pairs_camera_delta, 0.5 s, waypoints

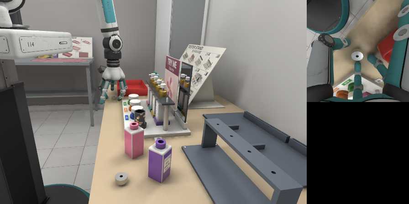R -192 -26 913, -4 94 33, 100 4 -1, 52, tips 0 -38 146, 107 -35 134, 19 26 146, -19 26 146, -103 -33 137. Base. Camera 299, 3 -94 -33

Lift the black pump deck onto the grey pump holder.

position x=+12 y=-36 z=-25 rotation rx=+0.0 ry=-1.9 rz=-0.6 grip=+4 thumb thumb_x=+0 thumb_y=+2 thumb_z=+1 index index_x=+6 index_y=-2 index_z=-5 middle middle_x=+3 middle_y=+3 middle_z=+0 ring ring_x=-2 ring_y=+3 ring_z=+0 little little_x=-8 little_y=-3 little_z=-7 | base forward=+0 left=+0 turn_left=+0.0
